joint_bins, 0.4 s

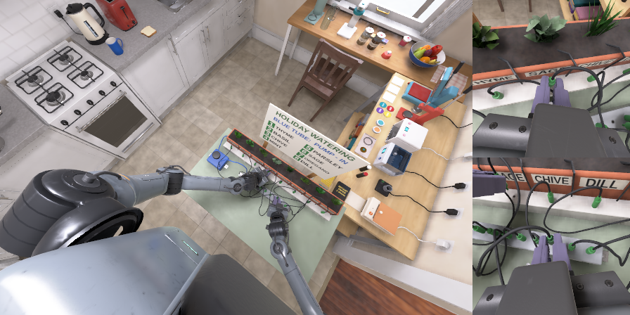R joints 2 32 -66 86 22 -26 38, 381 -119 974, 66 24 -71, 34 -94 0, 10. L joints 14 13 -64 67 17 -28 36, 479 11 978, 67 -24 -70, -34 -94 0, 10. Torso joints 786. Base. Camera 202 31 1891, 25 19 -95, 60 -80 0

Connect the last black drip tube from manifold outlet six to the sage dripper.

128 128 128 128 128 128 128 0 131 117 128 114 129 131 127 1 128 128 128 128
